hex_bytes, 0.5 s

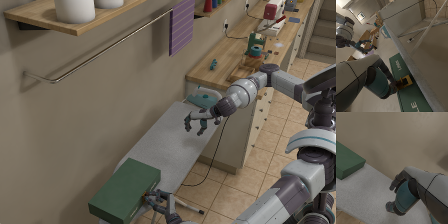R 166 1130 1391, -15 98 9, -88 -17 44, 40, tips 21 28 153, 30 88 155, 6 88 155. L -62 1255 1039, -88 0 47, -46 9 -88, 1, tips 22 -43 153, 24 -72 155, 9 -56 79. Base. Camera 2210, 1 59 81, 100 -2 0

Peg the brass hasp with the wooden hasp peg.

800800800800800800A9880080080080080080080080080089580D7FD800800800FFF800800800800800800800800800800800800
